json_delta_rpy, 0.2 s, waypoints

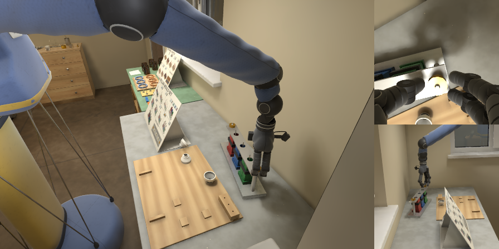R 892 -553 897, 0 0 -100, -51 -86 1, 36, tips 0 -30 176, 15 29 178, -15 29 178. Base. Camera 462 -1011 1471, 27 79 -54, 94 -34 -4

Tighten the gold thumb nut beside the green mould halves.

{"arm": {"position": {"x": 0.2, "y": -0.9, "z": 0.3}, "rotation": {"roll": 0.1, "pitch": 0.3, "yaw": 26.4}, "grip": 0.18, "thumb": {"thumb_x": 0.0, "thumb_y": 3.8, "thumb_z": 0.0}, "index": {"index_x": 0.0, "index_y": -4.9, "index_z": 0.0}, "middle": {"middle_x": 0.0, "middle_y": -3.9, "middle_z": 0.0}}}
